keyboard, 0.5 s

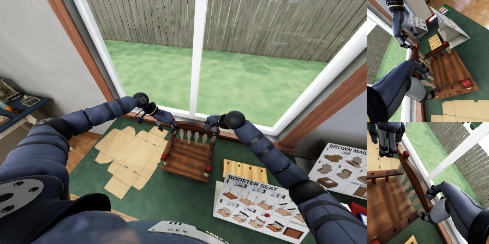R 147 547 406, 0 100 0, -31 0 95, 42, tips 15 19 124, 23 75 125, 6 76 126, -10 40 65, -21 39 60. L -93 563 423, 0 100 -1, -100 0 9, 42, tips 15 -18 124, 24 -75 125, 6 -76 125, -10 -40 66, -22 -40 60. Base. Head 14 49. Camera 877, 0 76 65, 100 0 0

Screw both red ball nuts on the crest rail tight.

R> d46 r2 w36 q16 L> d14 r17 w48 q20 x1
